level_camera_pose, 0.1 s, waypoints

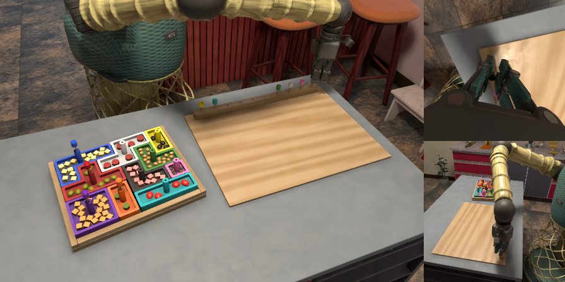R 381 674 1040, -1 100 0, -14 0 -99, 14. Base. Camera 748, 1 69 73, 100 -2 0
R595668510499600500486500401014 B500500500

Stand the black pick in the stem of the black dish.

R595661510499600500485500401006
